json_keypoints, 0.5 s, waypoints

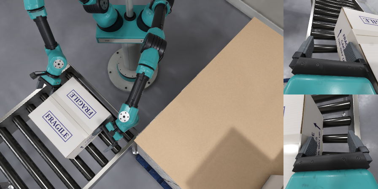R 627 -435 1017, 68 -46 -58, -60 -79 -8, 89. L 894 -120 1024, 57 -78 -26, -80 -60 3, 89. Camera 1017 70 2102, -33 1 -94, 0 100 1
{"right": {"points": [546.0, -380.3, 1086.3, 660.2, -392.0, 1021.6, 594.3, -478.4, 1012.8]}, "left": {"points": [825.3, -26.5, 1055.6, 850.7, -152.5, 1026.2, 937.8, -86.7, 1022.5]}}

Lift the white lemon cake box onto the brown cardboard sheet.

{"right": {"points": [550.5, -372.3, 1092.1, 667.1, -380.6, 1029.0, 599.3, -471.6, 1018.6]}, "left": {"points": [818.6, -39.7, 1059.9, 839.5, -167.9, 1032.0, 931.8, -101.2, 1027.3]}}
